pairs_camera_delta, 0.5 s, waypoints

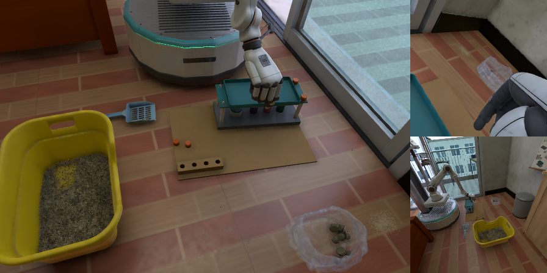R 209 -132 1025, -5 69 73, 53 63 -57, 19, tips 22 38 177, 22 94 178, 9 62 105, -14 57 94, -30 55 84. Base. Camera 895, 4 -62 -78

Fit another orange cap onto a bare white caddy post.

position x=-163 y=+38 z=-30 rotation rx=-1.4 ry=-12.5 rz=-29.1 grip=+1 thumb thumb_x=+0 thumb_y=+0 thumb_z=+0 index index_x=+0 index_y=+1 index_z=+0 middle middle_x=+0 middle_y=+0 middle_z=-1 ring ring_x=+0 ring_y=+0 ring_z=+0 little little_x=+0 little_y=+1 little_z=+0 | base forward=+0 left=+0 turn_left=+0.0
